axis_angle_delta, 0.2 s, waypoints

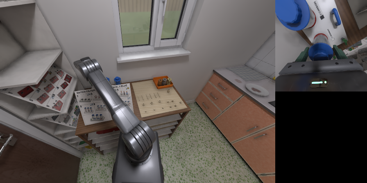R 652 458 141, 0 1 -100, -95 32 0, 83. Base. Camera -87 4 777, 69 2 -72, 2 -100 0

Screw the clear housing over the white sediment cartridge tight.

position: 0.0 0.1 0.0; rotation: -0.34 0.08 -0.94 0.5; gripper: 8.1
base: 0.0 0.0 0.0
